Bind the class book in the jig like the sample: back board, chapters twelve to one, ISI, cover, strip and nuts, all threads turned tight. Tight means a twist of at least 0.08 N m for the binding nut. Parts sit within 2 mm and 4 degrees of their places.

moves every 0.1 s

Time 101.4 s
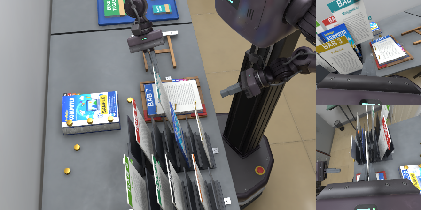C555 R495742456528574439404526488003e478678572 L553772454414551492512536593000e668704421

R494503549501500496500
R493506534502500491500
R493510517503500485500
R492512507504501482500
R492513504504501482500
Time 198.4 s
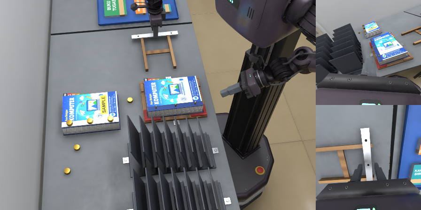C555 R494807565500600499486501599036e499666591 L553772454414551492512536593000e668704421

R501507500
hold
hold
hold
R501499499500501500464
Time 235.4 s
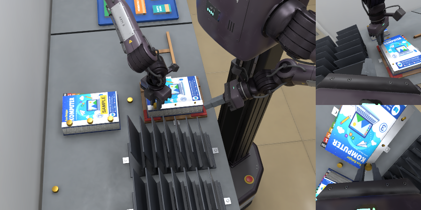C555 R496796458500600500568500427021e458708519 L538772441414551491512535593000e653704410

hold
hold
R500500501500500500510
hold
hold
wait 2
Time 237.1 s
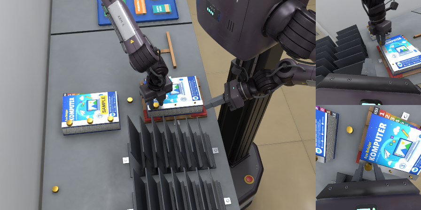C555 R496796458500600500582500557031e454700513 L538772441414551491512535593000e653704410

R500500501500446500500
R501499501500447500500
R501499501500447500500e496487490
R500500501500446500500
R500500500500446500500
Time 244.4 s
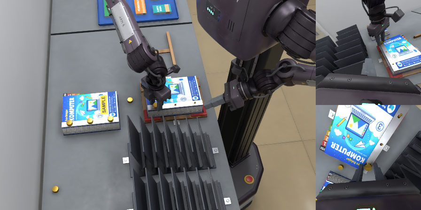C555 R496796458500600500570500429030e458708519 L538772441414551491512535593000e653704410

R501500501500457500500
R500499500500448500500
R500499501500446500500
R501499501500446500500e494488491
R501499501500446500500
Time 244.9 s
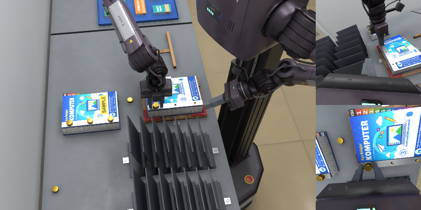C555 R496796458500600500598500520030e455703515 L538772441414551491512535593000e653704410

R500499500500446500500
R500500500500447500500
R501500500500447500500e496489490
R501500501500446500500
R501499501499446500500
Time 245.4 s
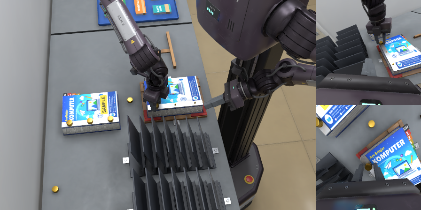C555 R496796458500600501543499590030e453697510 L538772441414551491512535593000e653704410

R501499501499447500500e496487490
R500499501500447500500
R500499500500446500500
R501500501500446500500
R501500501500446500500e498485487
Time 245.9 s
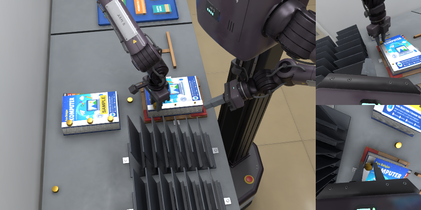C555 R496796458500600500446500584030e451690505 L538772441414551491512535593000e653704410

R501499501500446500500
R500499500499446500500
R500500501499447500500
R501499501500447500500e500494494
R501499501500446500500e500500500
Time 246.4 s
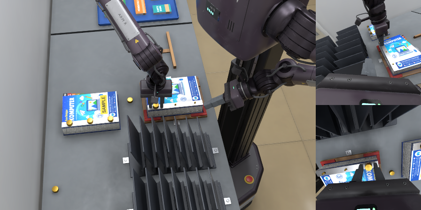C555 R496796458500600500401500487030e450683499 L538772441414551491512535593000e653704410

R500500501500446500500e500500500
R500500500500446500500e499501502
R500499500500447500500e500500500
R501499501500447500500e500500500
R501500501500446500500
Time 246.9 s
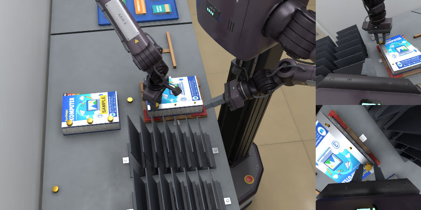C555 R496796458500600500460500408030e450684499 L538772441414551491512535593000e653704410

R501500501500446500500
R500499500500450500500
R500499500500469500500
R501500501500489500500
hold
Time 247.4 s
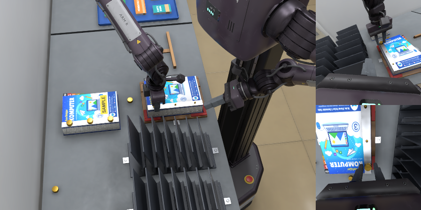C555 R496796458500600500518500402030e451679494 L538772441414551491512535593000e653704410

hold
hold
hold
R500499501500500500470
hold
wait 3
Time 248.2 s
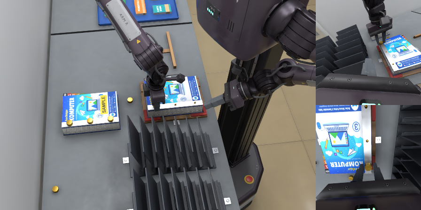C555 R496796458500600500518500402021e451679494 L538772441414551491512535593000e653704410

hold
hold
hold
R501500500500513500500
R501500500500534500500
R501500500499549500500
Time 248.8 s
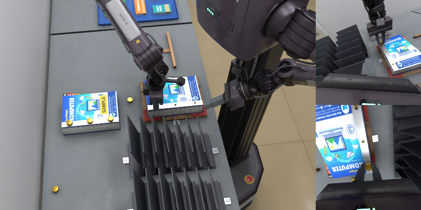C555 R496796458500600500494500400020e450681496 L538772441414551491512535593000e653704410

R501500501499553500500
R501500501500554500500
R501500501500554500500
R501500501500554500500
R501500501500554500500
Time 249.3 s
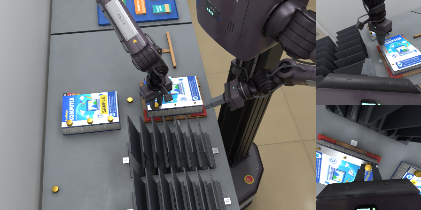C555 R496796458500600500411500454020e451690505 L538772441414551491512535593000e653704410

R501500501500553500500
R501500501500553500500
R501500501500554500500e503511509
R501500501500554500500
R501500501500554500500
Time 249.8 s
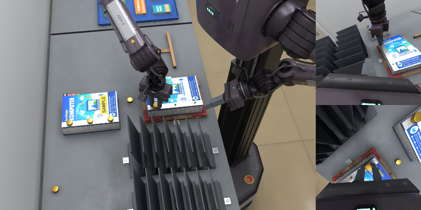C555 R495796458500600500414500552020e452696511 L538772441414551491512535593000e653704410

R501500501500554500500
R501500501500554500500
R501500501500553500500e504509506
R501500501500553500500
R501500501500554500500
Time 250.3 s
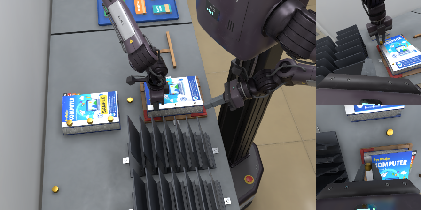C555 R495796458500600500499500600020e455703515 L538772441414551491512535593000e653704410

R501500501500554500500
R501500501500554500500
R501500501500554500500e504507504
R501500500500554500500e500501499
R501500500500554500500e500500499
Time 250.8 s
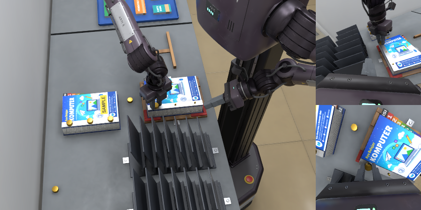C555 R495796458500600500586500552020e457707518 L538772441414551491512535593000e653704410

R501500500500554500500e500500500
R501500500500554500500e500500499
R501500500500553500500
R501500500500553500500e504507505
R501500500500554500500
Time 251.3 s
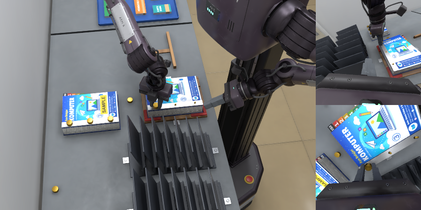C555 R496796458500600501589500454020e458708519 L538772441414551491512535593000e653704410

R501500500500542500500
R501500500499520500500
hold
hold
R501500501500500500510
hold
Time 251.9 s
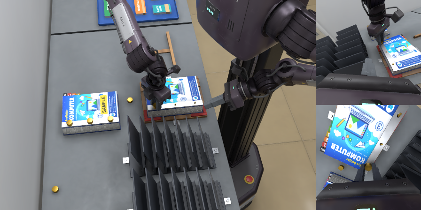C555 R496796458500600500565500424020e460710520 L538772441414551491512535593000e653704410

hold
hold
R500500501500496500500
R500499500500477500500
R500499500500457500500e494491493
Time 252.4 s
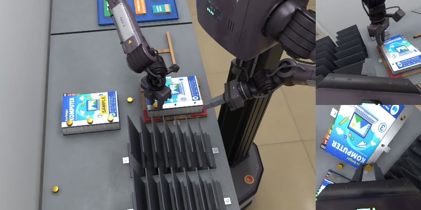C555 R496797458500600500576500435030e459710520 L538772441414551491512535593000e653704410

R500499500500448500500
R501500501500447500500
R501500501500446500500
R501499501500446500500e494489492
R501499500500446500500
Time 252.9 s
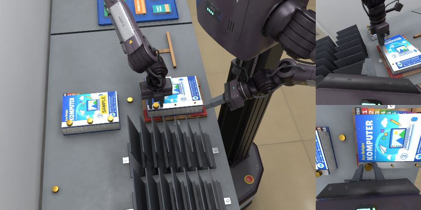C555 R496796459500600501596500529030e456704516 L538772441414551491512535593000e653704410

R501499500500446500500
R501500501500446500500e494489492
R500500501500447500500
R500499501500447500500
R501499501500446500500
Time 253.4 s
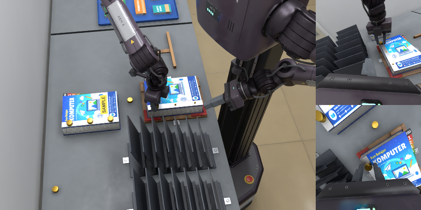C555 R496796458500600501525500597030e453699512 L538772441414551491512535593000e653704410

R501499500500446500500e496487489
R501500500500446500500
R500500500500446500500
R500500501500447500500e496486491
R501499501500447500500
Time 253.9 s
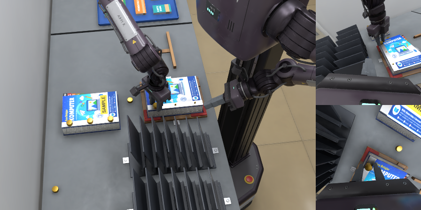C555 R496797458500600500430499571030e451692506 L538772441414551491512535593000e653704410

R501499501500446500500
R500499501500446499500
R501499501500446499500e499485487
R501500501499447500500
R501500500499447500500e500494495
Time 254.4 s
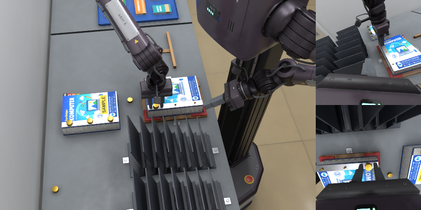C555 R496797458500600500403500477030e450684500 L538772441414551491512535593000e653704410

R500499500500446500500e500501501
R500499501500446500500e501500499
R500500501500446500500e500499499
R500500501500447500500e501498497
R501500501500447500500
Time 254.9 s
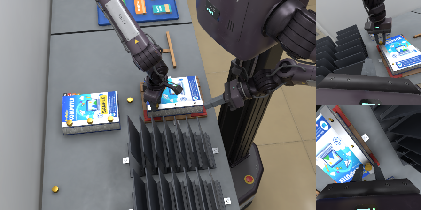C555 R496797458500600500469500405030e450683499 L538772441414551491512535593000e653704410

R501499501500450500500
R501499501500468500500
hold
hold
hold
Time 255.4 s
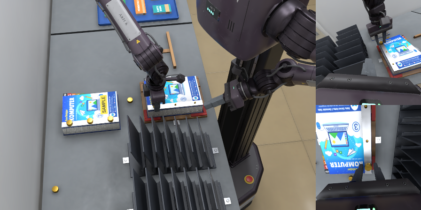C555 R496796458500600500517500402030e451680495 L538772441414551491512535593000e653704410

hold
R500500500500500500470
hold
R501499501
hold
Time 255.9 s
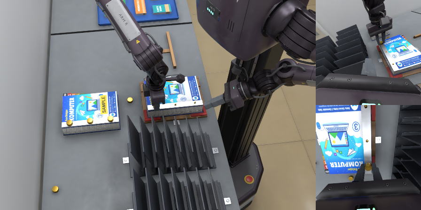C555 R496796458500600500517500402021e451680495 L538772441414551491512535593000e653704410

hold
hold
R501500501500504500500
R501500501500523500500
R501500501500543500500
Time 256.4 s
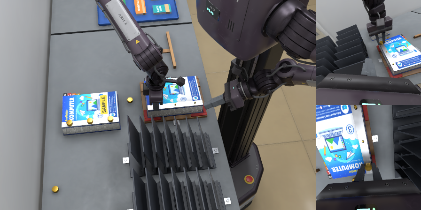C555 R496796458500600500493500400021e450681497 L538772441414551491512535593000e653704410

R501500501500552500500
R501500501500553500500
R501500501500554500500
R501500501500554500500
R501500501500553500500
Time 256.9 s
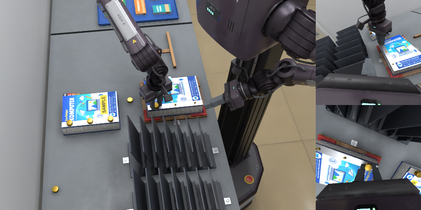C555 R496796458500600500411500454021e451690505 L538772441414551491512535593000e653704410

R501500501500553500500
R501500501500554500500
R501500501500554500500e503511508
R501500501500554500500
R501500501500554500500
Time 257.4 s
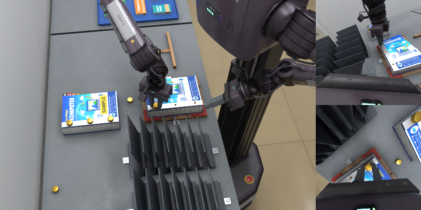C555 R496797458500600500415500552021e452697511 L538772441414551491512535593000e653704410

R501500501500554500500
R501500501500554500500
R501500501500553500500e504509506
R501500501500553500500
R501500501500554500500
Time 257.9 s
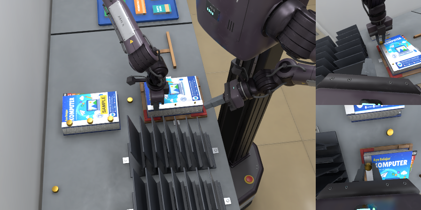C555 R495797458500600500500500600021e455703515 L538772441414551491512535593000e653704410

R501500501500554500500
R501500501500554500500
R501500501500554500500e504508504
R501500501500554500500e500500499
R501500501500554500500
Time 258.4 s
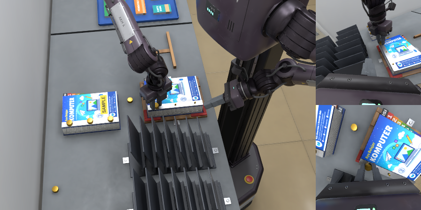C555 R496797458500600500586500552021e457707518 L538772441414551491512535593000e653704410

R501500501500553500500e501502501
R501500501500553500500e498498499
R501500501500554500500
R501500500500554500500e499499500
R501500500500554500500e499499499
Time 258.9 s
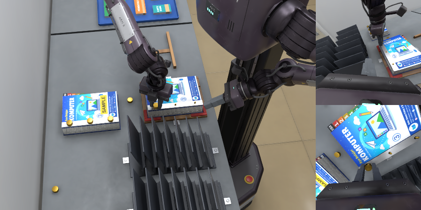C555 R496797458500600501589500455021e458707518 L538772441414551491512535593000e653704410

R501499500500551500500
R501499501500532500500
R500500500499511500500
hold
hold
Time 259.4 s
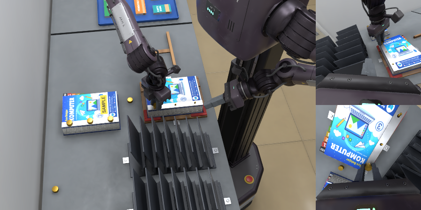C555 R496797458500600500565500424020e458709519 L538772441414551491512535593000e653704410

hold
hold
R500500500500500500510
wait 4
R501499501
R502499502500488500500
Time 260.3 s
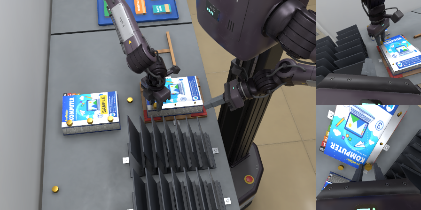C555 R495797458500600500565500424030e458709519 L537772441414551491512535593000e653704410

R501499501500466500500e495492495
R501500501500452500500
R501500500500448500500
R501499500500446500500
R500499500500446500500e493488492
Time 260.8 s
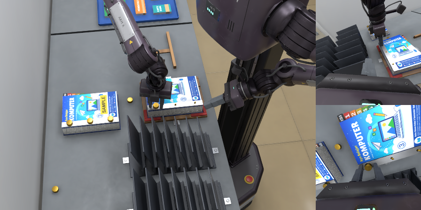C555 R496797458500600501600500499030e456705516 L538772441414551491512535593000e653704410

R501500501500459500500
R501499501500481500500
hold
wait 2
R500500501500500500470
hold
